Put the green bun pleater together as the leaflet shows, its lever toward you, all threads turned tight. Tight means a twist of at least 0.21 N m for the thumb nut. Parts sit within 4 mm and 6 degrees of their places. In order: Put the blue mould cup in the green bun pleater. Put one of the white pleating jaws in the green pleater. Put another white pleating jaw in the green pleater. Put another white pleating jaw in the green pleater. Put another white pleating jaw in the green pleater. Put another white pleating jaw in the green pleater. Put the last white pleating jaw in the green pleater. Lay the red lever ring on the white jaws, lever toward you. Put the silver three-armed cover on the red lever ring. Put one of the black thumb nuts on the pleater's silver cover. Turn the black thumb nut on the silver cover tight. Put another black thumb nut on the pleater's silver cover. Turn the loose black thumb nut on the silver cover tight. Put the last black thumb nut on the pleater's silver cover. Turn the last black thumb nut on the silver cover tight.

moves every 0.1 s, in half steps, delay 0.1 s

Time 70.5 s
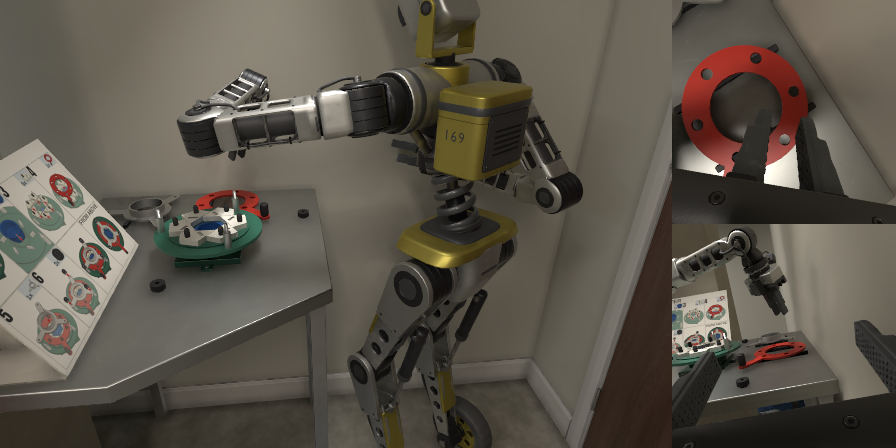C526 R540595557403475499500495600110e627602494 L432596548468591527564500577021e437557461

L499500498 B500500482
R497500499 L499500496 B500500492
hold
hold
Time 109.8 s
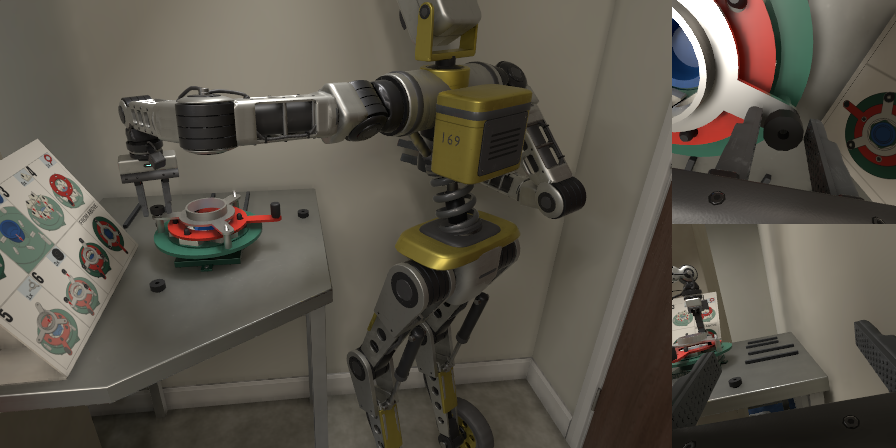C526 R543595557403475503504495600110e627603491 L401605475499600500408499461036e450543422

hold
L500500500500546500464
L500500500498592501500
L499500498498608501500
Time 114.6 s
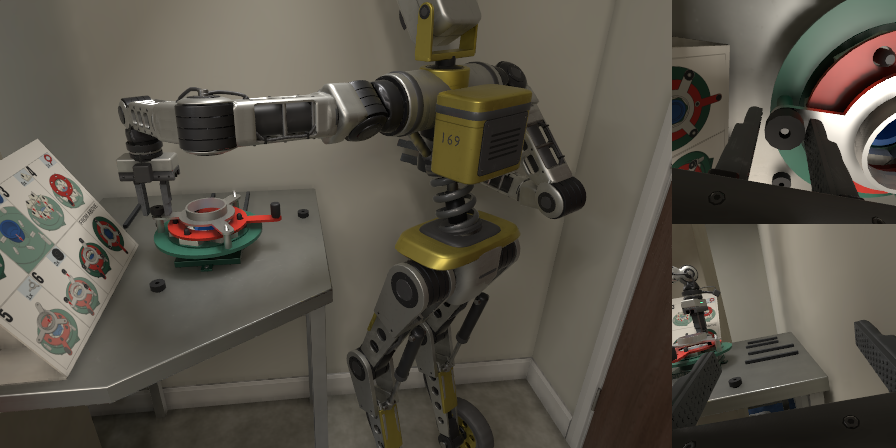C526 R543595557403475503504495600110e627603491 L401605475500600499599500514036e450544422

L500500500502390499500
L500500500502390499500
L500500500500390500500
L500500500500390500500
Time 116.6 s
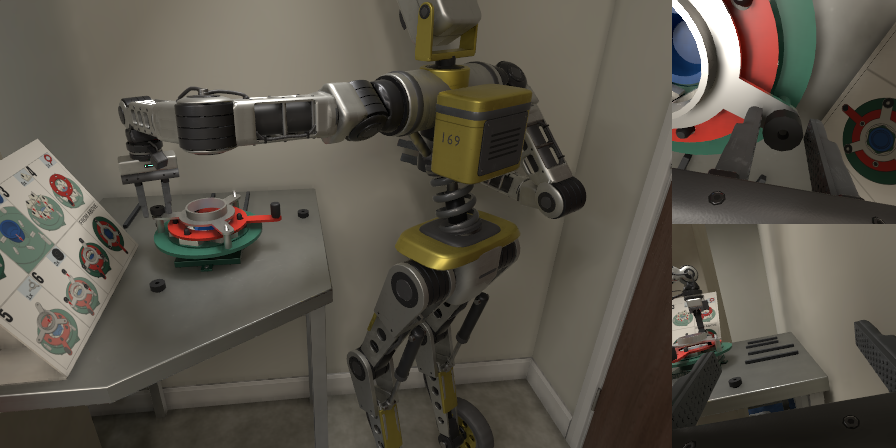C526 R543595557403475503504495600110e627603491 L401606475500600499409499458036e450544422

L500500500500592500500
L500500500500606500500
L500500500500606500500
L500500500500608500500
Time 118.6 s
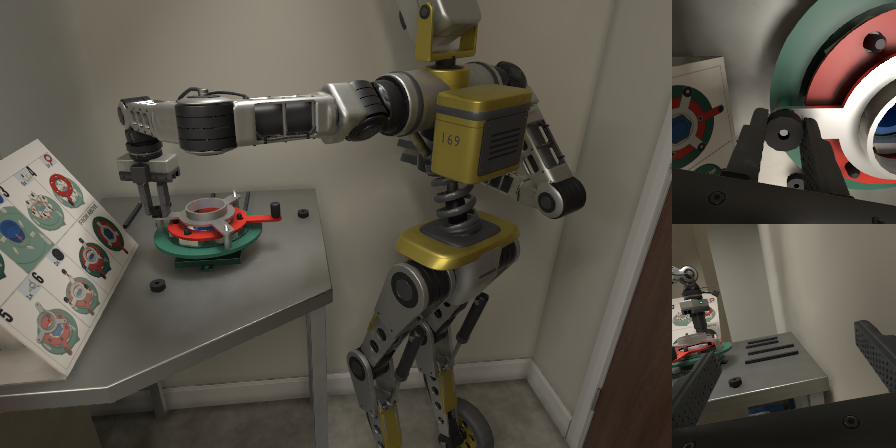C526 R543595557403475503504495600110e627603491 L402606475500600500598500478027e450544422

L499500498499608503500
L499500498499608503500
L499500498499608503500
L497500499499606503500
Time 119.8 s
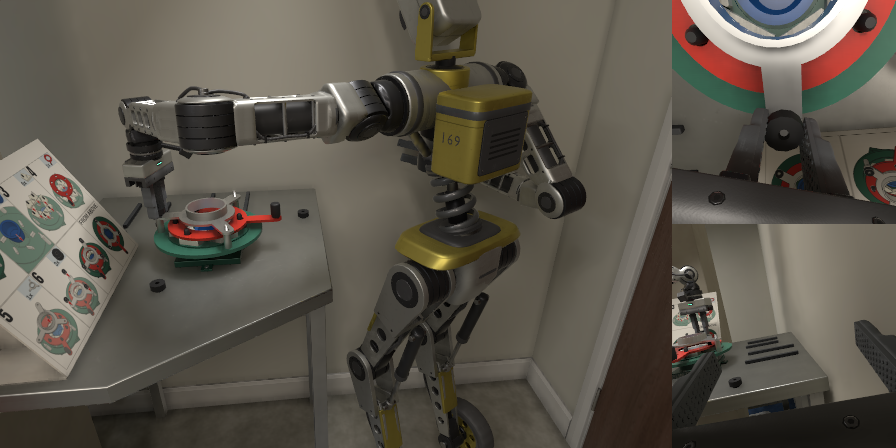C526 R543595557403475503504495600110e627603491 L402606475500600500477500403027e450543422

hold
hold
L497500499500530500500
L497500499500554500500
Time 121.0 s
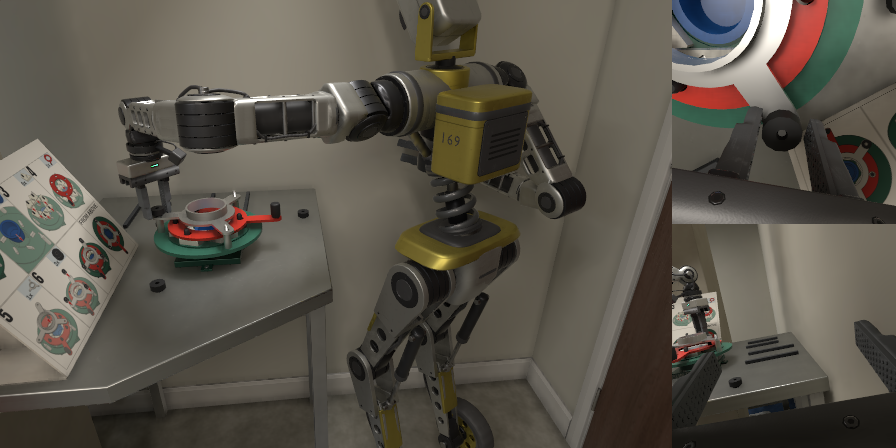C526 R543595557403475503504495600110e627603491 L401606475499600500440500420036e450543422

L500500500500400500500
L500500500500396500500e499506498
L500500500502396499500
L501500502503398501500
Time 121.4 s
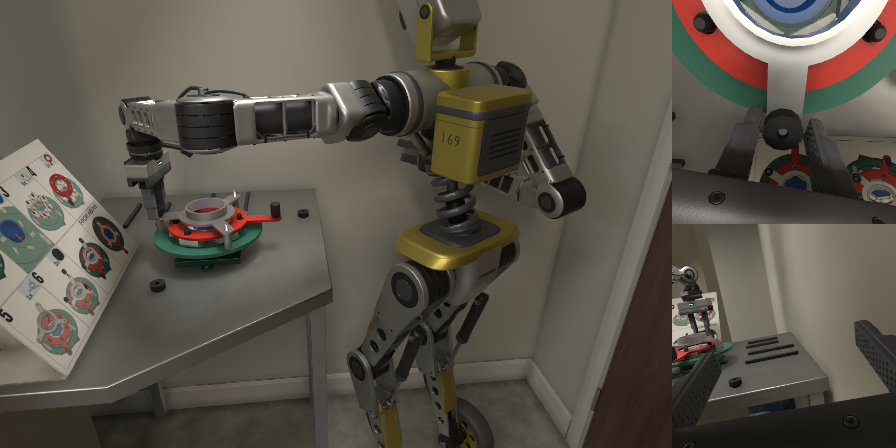C526 R543595557403475503504495600110e627603491 L401606475499600500515500401036e450544422

L500500500500396500500
L500500500500404500500
L500500500500440500500
L500500500
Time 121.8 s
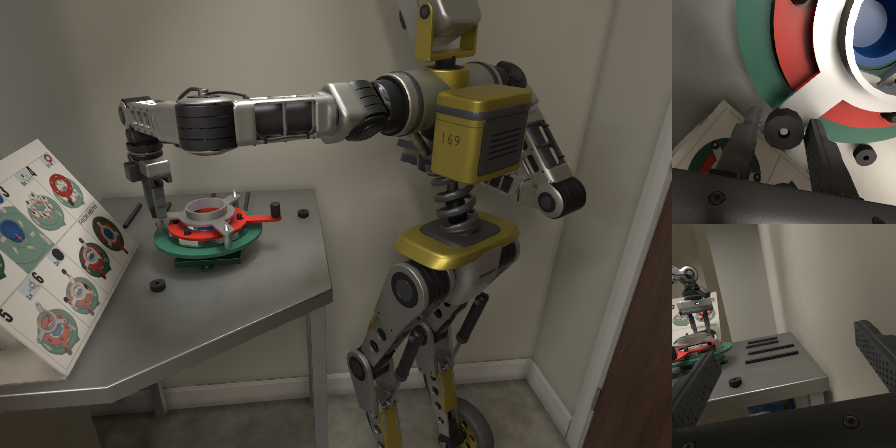C526 R543595557403475503504495600110e627603491 L401606475499600500572500431036e450544422

hold
L500500500500500500500
hold
L500500500500500500464
hold
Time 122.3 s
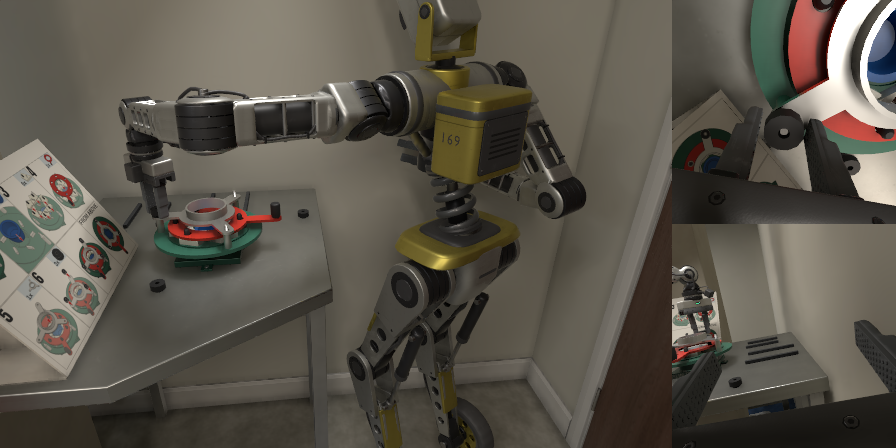C526 R543595557403475503504495600110e627603491 L401606475499600500579500438036e450544422

hold
hold
L500500500500506500500
L500500500500530500500
L500500500500552500500
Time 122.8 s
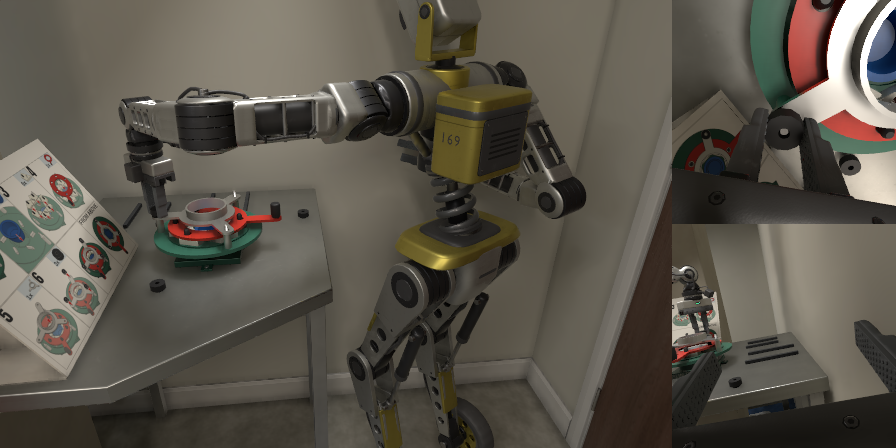C526 R543595557403475503504495600110e627603491 L401606475499600500577500436027e450544422

L500500500500542500500
hold
hold
hold
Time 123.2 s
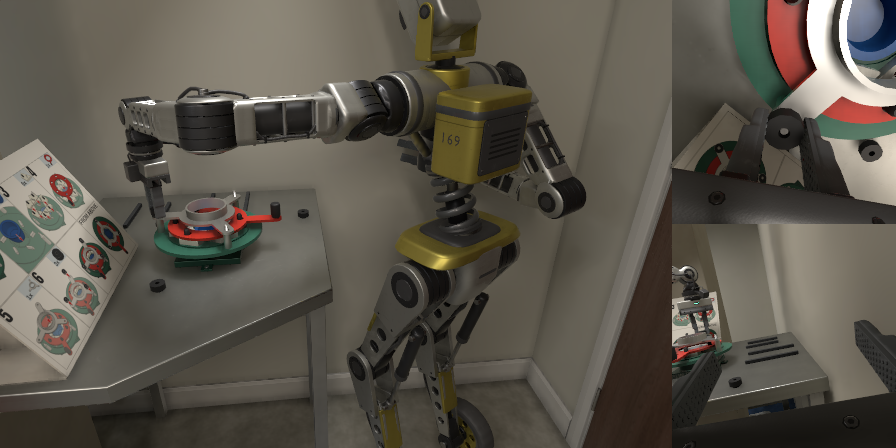C526 R543595557403475503504495600110e627603491 L401606475499600500562500421027e450544422

L500500500500506500517
hold
hold
hold
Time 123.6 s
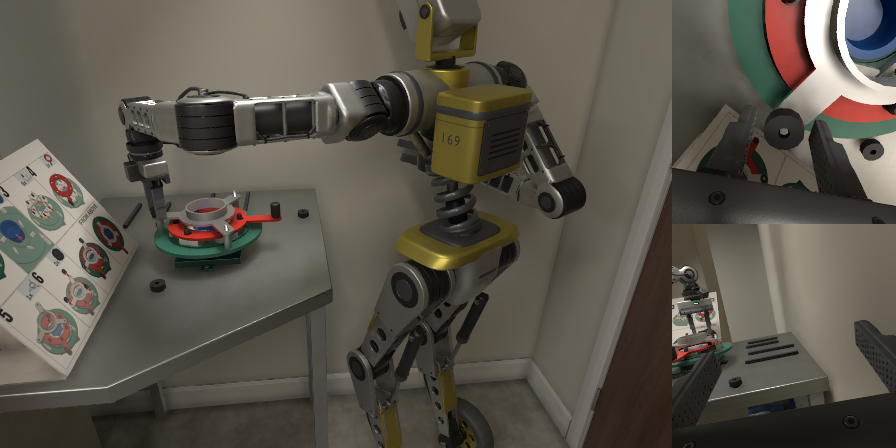C526 R543595557403475503504495600110e627603491 L401606475499600500560500420044e450544422

L499488496
L496464489
L498450482500490500500
L503454478500476500500
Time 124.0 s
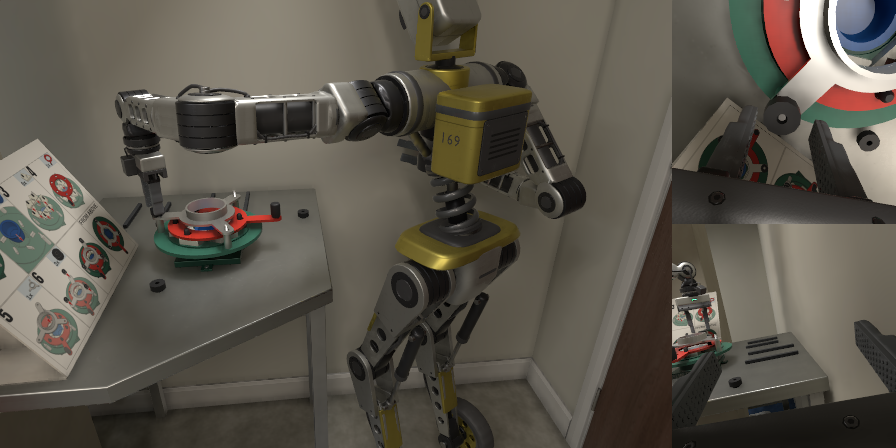C526 R543595557403475503504495600110e627603491 L401601473499600500560500420044e451543421

L509472470500466500500e521480479
L512492458500462500500e526476475
L514508451500462500500
L514518451500462500500
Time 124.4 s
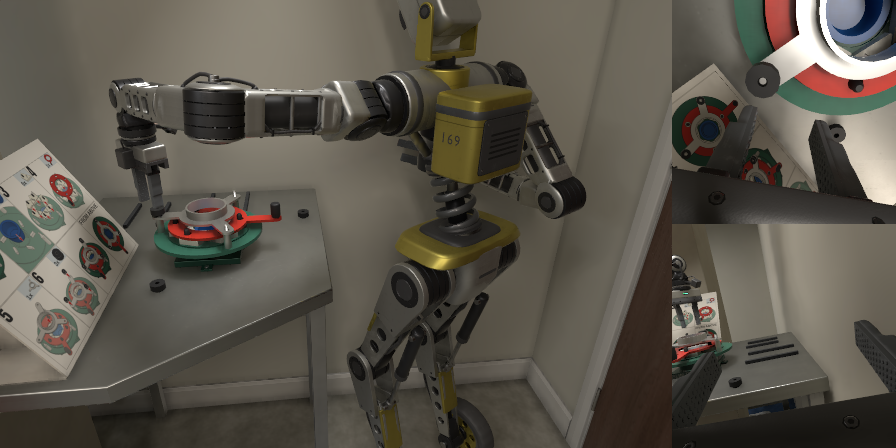C526 R543595557403475503504495600110e627603491 L403597464499600500581500441044e457536415

L515522453500462500500
L515526455500462500500
L513528456500462500500
L511530457500462500500
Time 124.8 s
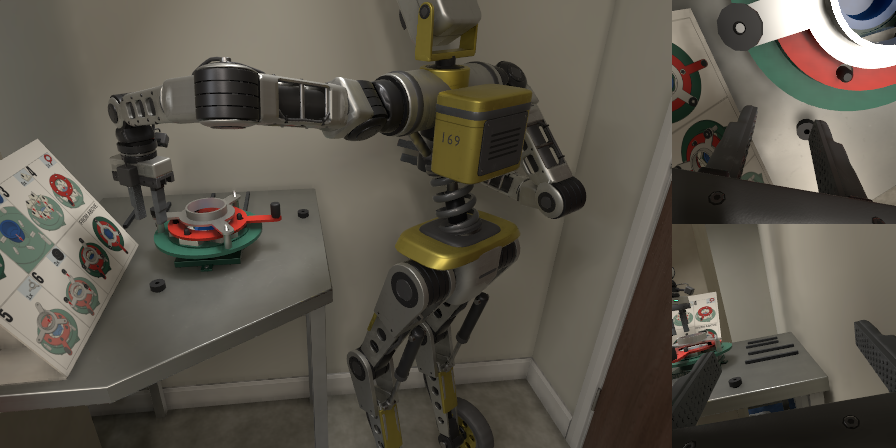C526 R543595557403475503504495600110e627603491 L406601455499600500593501464044e461532412

L512530458500462500500
L512532458500462500500
L513534460500464500500
L513534462502464499500
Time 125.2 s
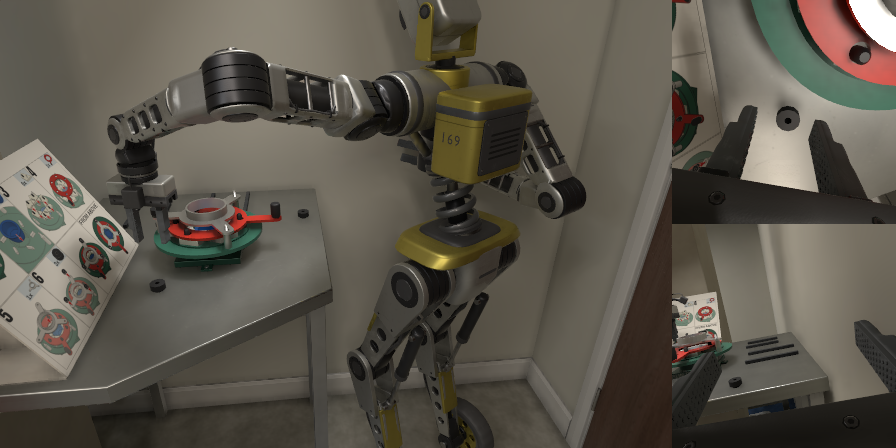C526 R543595557403475503504495600110e627603491 L409608446499600499600501492044e465528410

L511536463500462500500
L510538465500462500500
L507536475500468500500e501506497
L503532484500478500500
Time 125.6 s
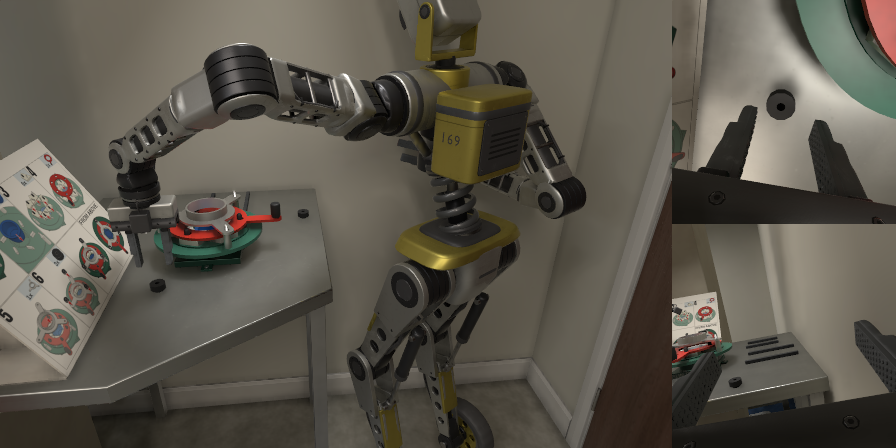C526 R543595557403475503504495600110e627603491 L411616438500600500598500520044e467526409

L502524493500488500500
hold
hold
L500500500500500500500
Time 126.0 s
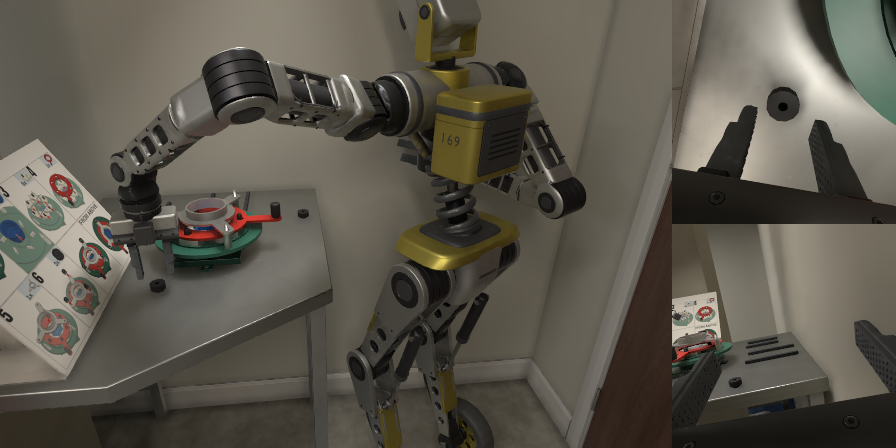C526 R543595557403475503504495600110e627604491 L411620437500600500596500528044e467528409

hold
L499508503
L496520506
L496528506
L497528505
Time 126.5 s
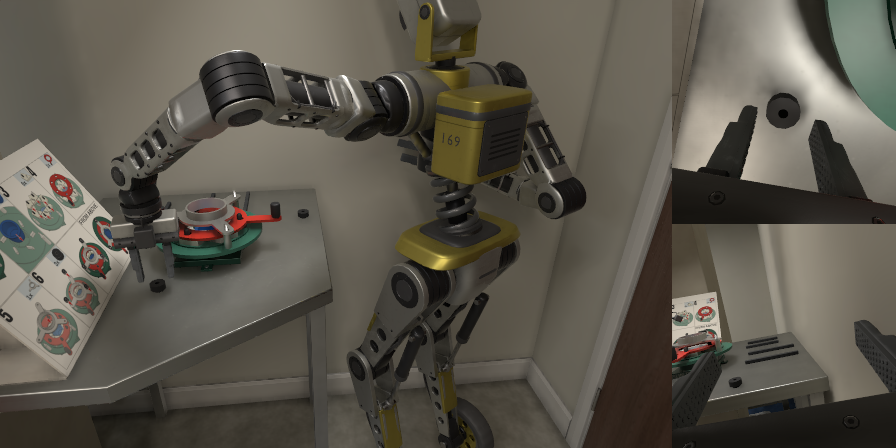C526 R543595557403475503504495600110e627604491 L411624438500600500596500528044e465529410

L499524503
L498520501
L500514500
L500506500
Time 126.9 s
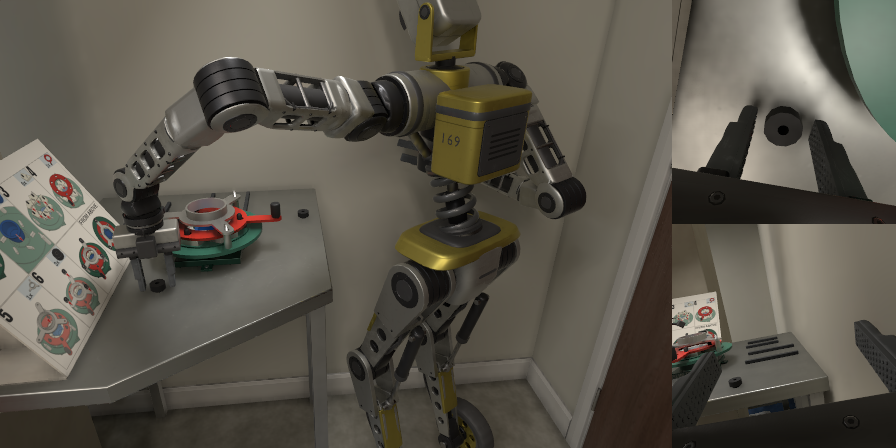C526 R543595557403475503504495600110e627604491 L411628438500600500596500528044e463531411

hold
hold
L500500500502500499460
L500500500502500499460
L500500500500500500473
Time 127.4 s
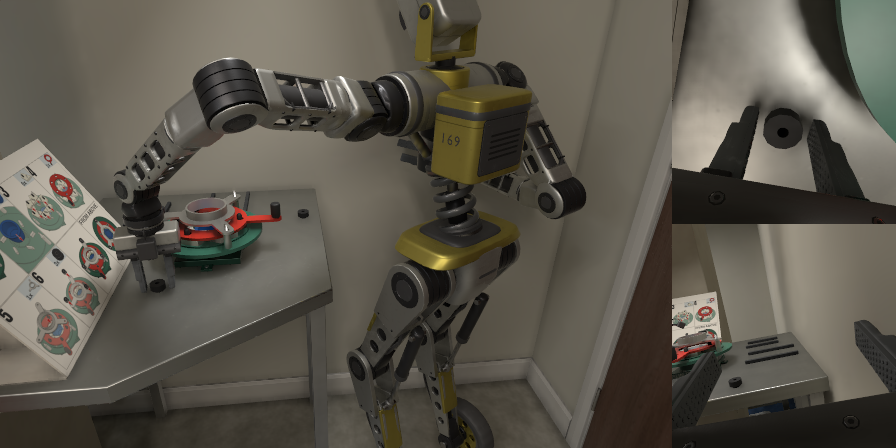C526 R543595557403475503504495600110e627604491 L411629438500600501596500528027e463531411

hold
L500488500
L500468500500496500500
L505446503500488500500
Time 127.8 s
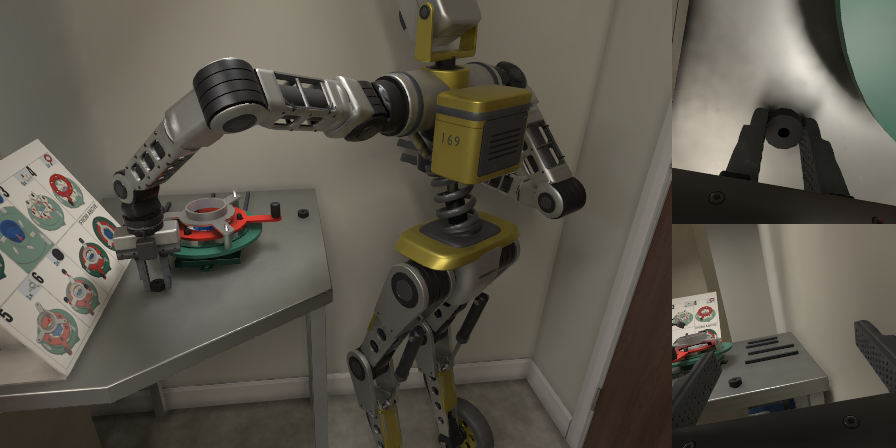C526 R543595557403475503504495600110e627604491 L411628438500600500596500528027e463531411

L515430508500476500500
L525422513500468500500e537466486
L538426521500464500500e541466485
L551434528500464500500
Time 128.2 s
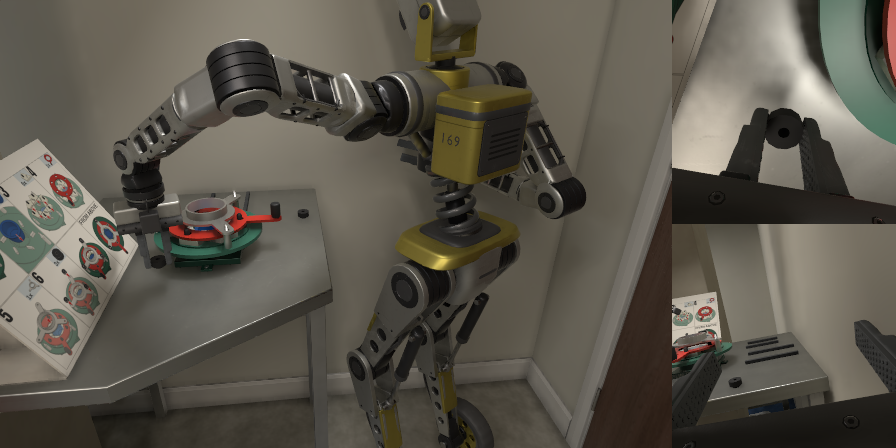C526 R543595557403475503504495600110e627604491 L414614440499600500590501544027e469524408

L558444532499464498500
L566454536499464498500
L569462539502464499500
L572472540502466499500
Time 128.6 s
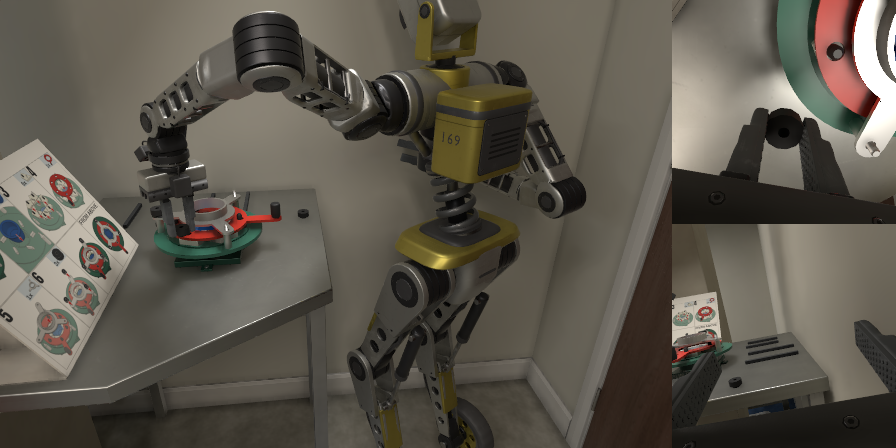C526 R543595557403475503504495600110e627603490 L426601446499600499575501566027e479516407

L572484540500466500500
L561500533500470500500
L538516521501480497500
L518520511501464497500
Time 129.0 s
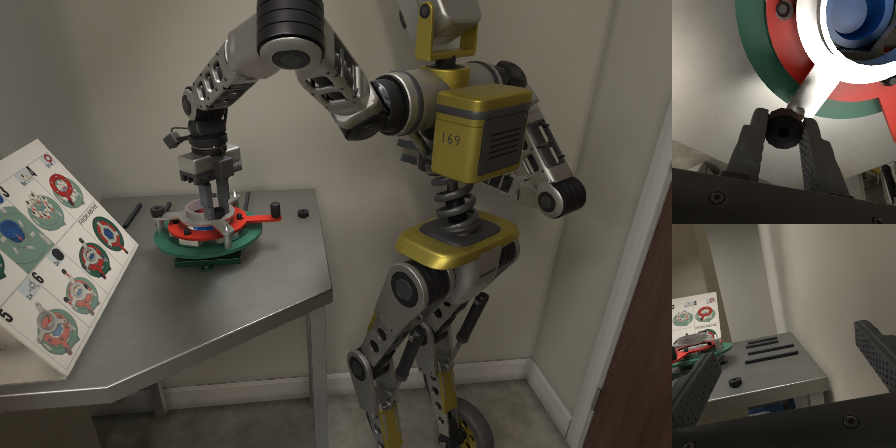C526 R543595557403475503504495600110e627603490 L441597455499600499556501583027e485509408

L506512504500426500500e495490510
L500502500501400502500
L500500500503392501500
L500500500502390499500
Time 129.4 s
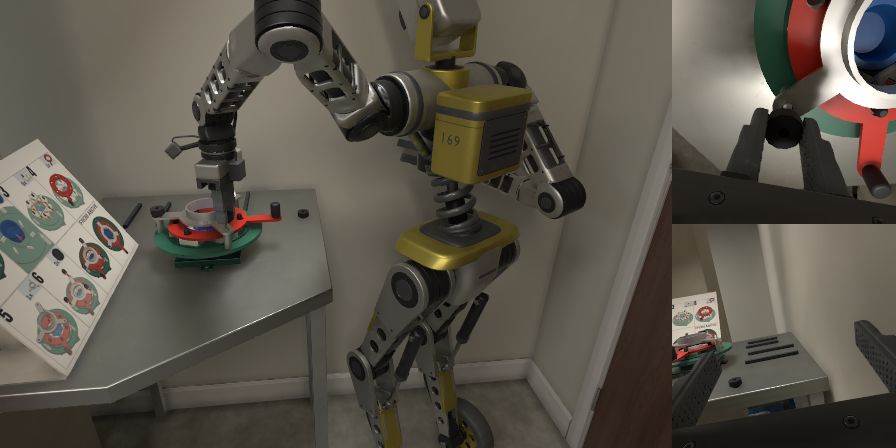C526 R543595557403475503504495600110e627604491 L444600456499600500510500600027e484507410

L500500500500390500500e497488509
L500500500500390500500e497496505
L500500500500392500500e499502498
L499500498500392500500e501498502
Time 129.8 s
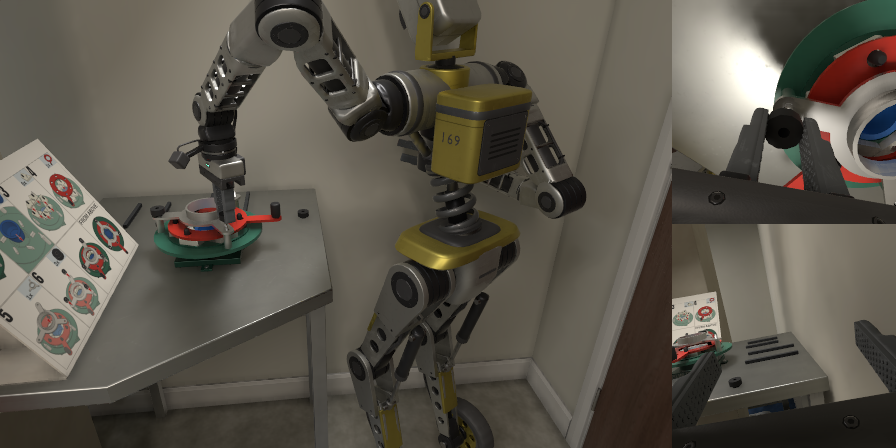C526 R543595557403475503504495600110e627603491 L444600456499600500426500567027e484503413

L498500501500390500500e499502498
L500500500500390500500e500498500
L500500500503390501500
L500500500503416501500
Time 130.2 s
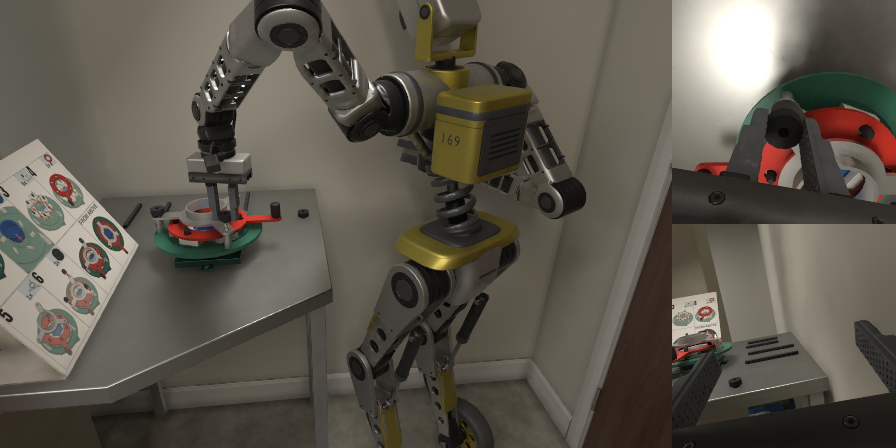C526 R543595557403475503504495600110e627603491 L444600456500600500400499491027e484502414

L500500500500460500500
L500500500
hold
L500500500500500500500
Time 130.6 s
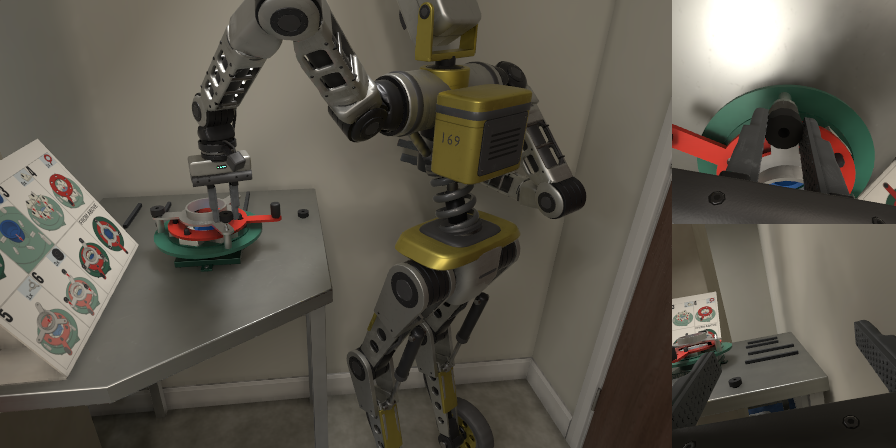C526 R543595557403475503504495600110e627603491 L444600456499600500407499463027e484500416

hold
L499502503
L497508505501500497500
L496510506
L496510501
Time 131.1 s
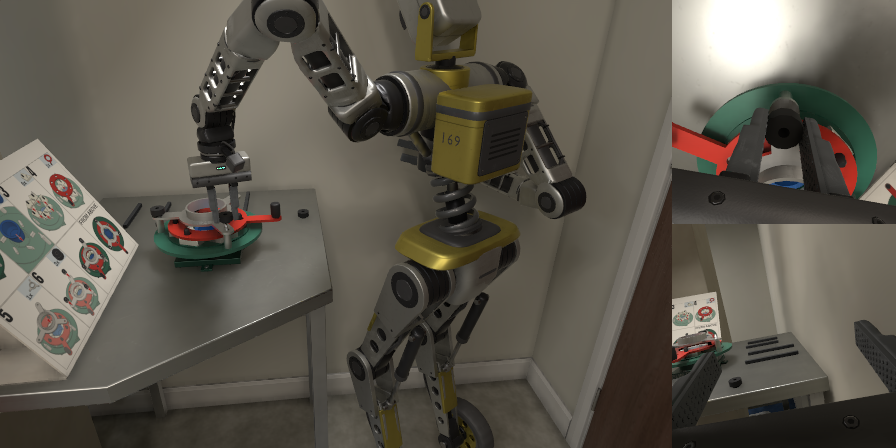C526 R543595557403475503504495600110e627603491 L443601457500600500407500463027e483501416

L500510500
L500512500
L500512500
L500510500
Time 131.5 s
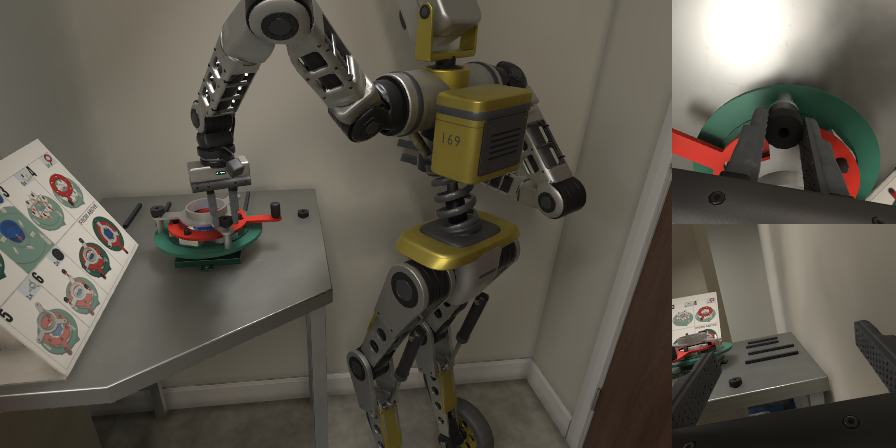C526 R543595557403475503504495600110e627603491 L443603457500600500407500463027e481502416

L503508501
hold
hold
L500506500500546500500
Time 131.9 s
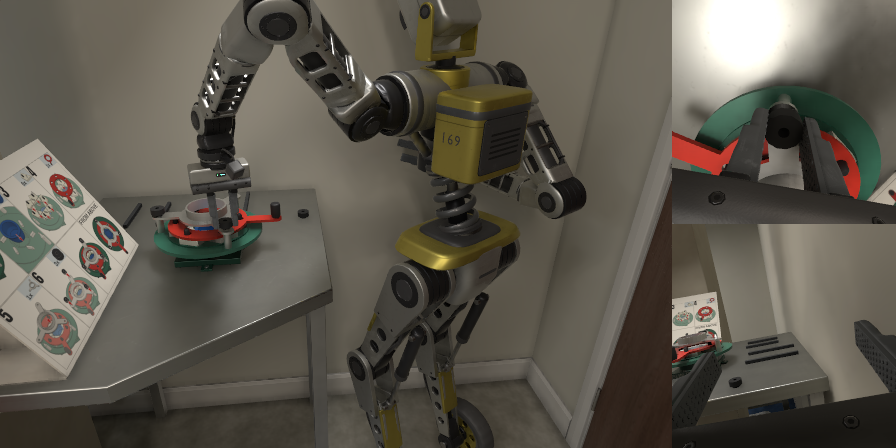C526 R543595557403475503504495600110e627603491 L443604457500600500407500463027e480502417

L500506500500592500500e501526477
L501506502502608499500
L503506501500610500500
L503506501500612500500
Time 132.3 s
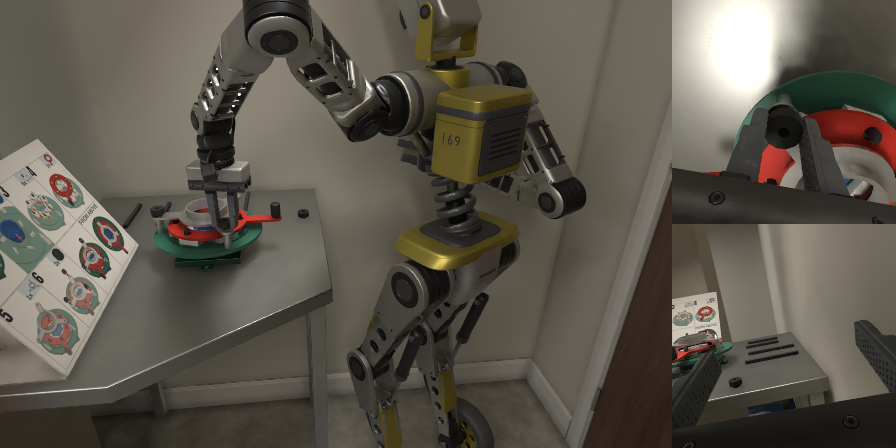C526 R543595557403475503504495600110e627604491 L443604457500600500407500535027e480507412

L503506501502612499500
L503504501502612499500e502526480
L503504501500610500500
L503504501500610500500
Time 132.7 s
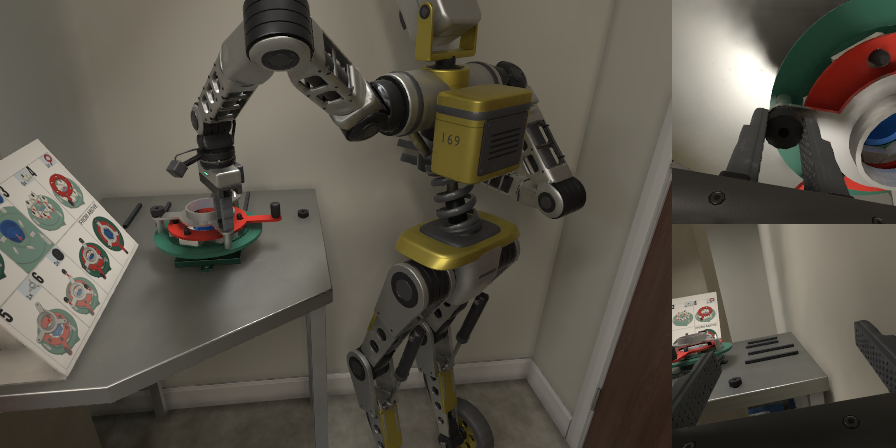C526 R543595557403475503504495600110e627603491 L443604457500600500454500589027e481510409

L502504499500612500500
L502504499500612500500
L502504499500610500500e502522487
L502504499500610500500
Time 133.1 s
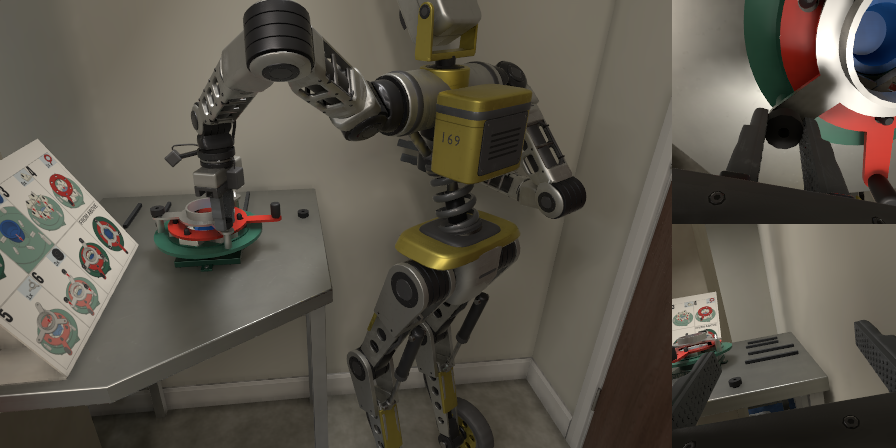C526 R543595557403475503504495600110e627603491 L443604457500600500534500594027e481513407

L502504499500612500500
L502504499500612500500
L502504499500612500500
L502504499500612500500e501518491
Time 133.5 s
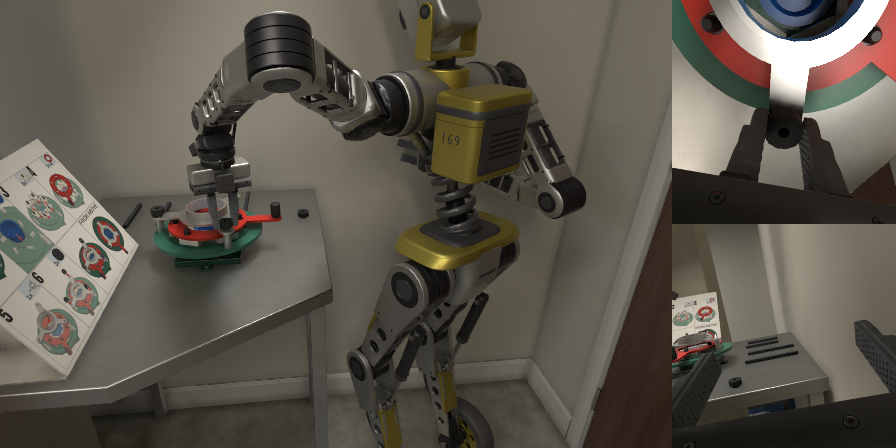C526 R543595557403475503504495600110e627603491 L443604457500600500593500538027e481517405

L502504499500610500500
L501504497500610500500
L501504497500612500500
L501504497500612500500
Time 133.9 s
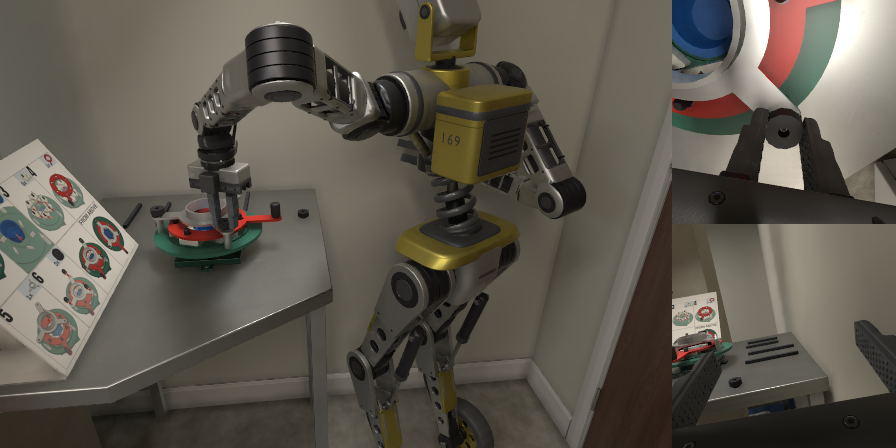C526 R543595557403475503504495600110e627604491 L443604457500600500590500457027e482520403

L501504497500610500500e500516494
L500504500500610500500
L500504500500612500500
L500504500500612500500
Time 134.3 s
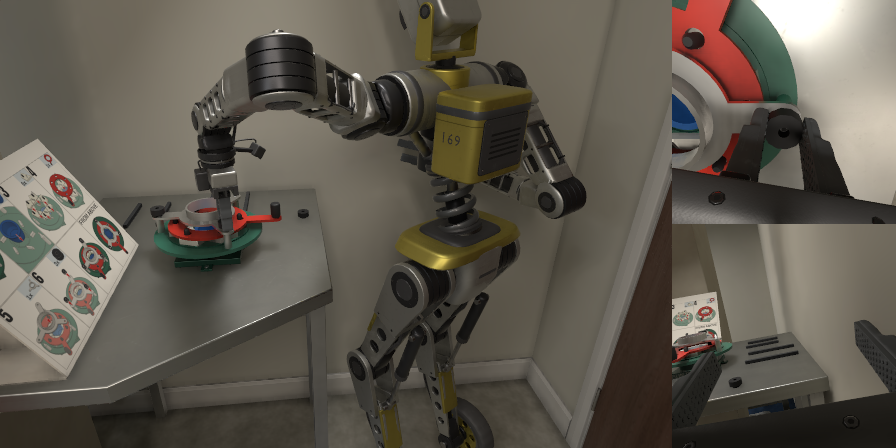C526 R543595557403475503504495600110e627603491 L443604457500600500519500402027e482523402

L500504500500610500500e500514494
L500504500500610500500
L500504500500604500500
L500504500500566500500
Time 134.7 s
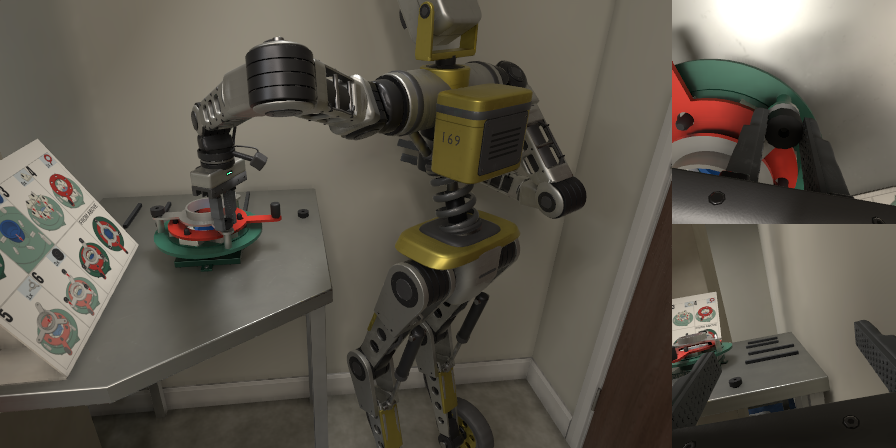C526 R543595557403475503504495600110e627603491 L443604457500600500450500413027e482524401

L500504500500524500500
hold
hold
L500504500500456500510
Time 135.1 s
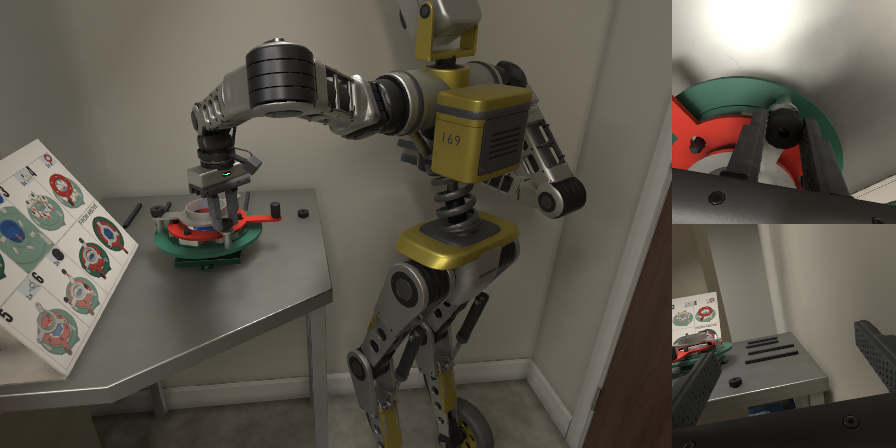C526 R543595557403475503504495600110e627603491 L443604457500600500434500424027e482525401

L500504500500410500509e499498503
L500502500500392500500
L500498500500392500500
L500498500500392500500
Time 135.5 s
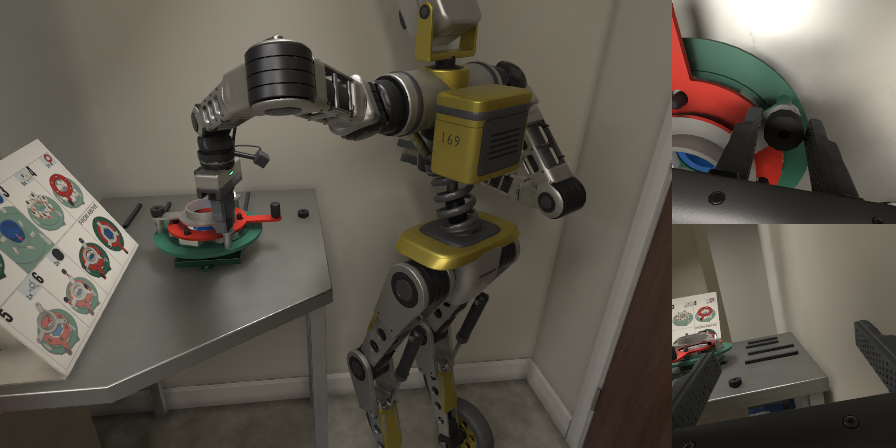C526 R543595557403475503504495600110e627603491 L443605457500600500503500400036e482523402

L500500500500392500500e501494502
L500500500500392500500
L500500500500392500500
L500500500500392500500
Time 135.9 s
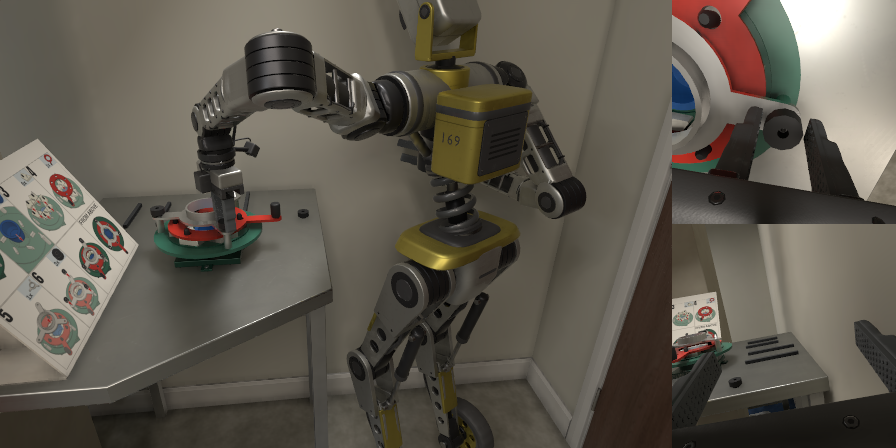C526 R543595557403475503504495600110e627603491 L443605457500600500568500426036e482522403

L500500500500392500500e499492504
L500500500500392500500
L500500500500392500500
L500500500500392500500
